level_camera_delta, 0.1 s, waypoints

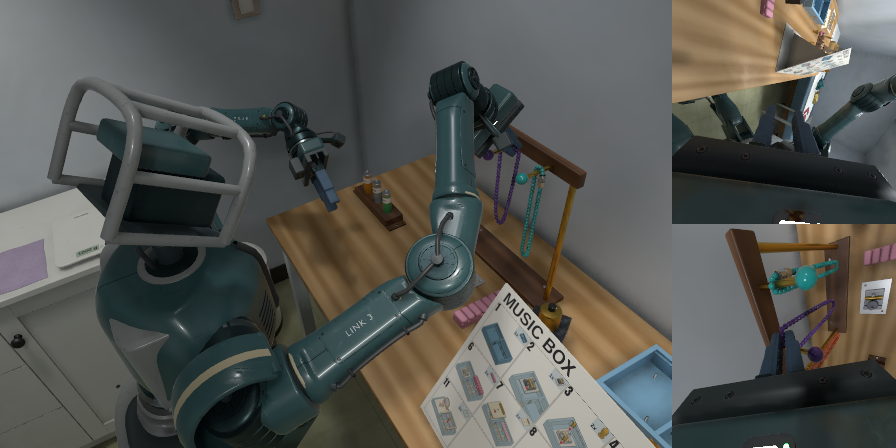R 261 540 795, 57 77 29, -69 64 -34, 6. L -78 644 810, 38 50 -78, 21 -87 -45, 24. Base. Camera 1690, -7 65 75, 99 11 0

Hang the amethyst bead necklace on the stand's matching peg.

R499499501499499499516 L501500499500499500500 B499500500
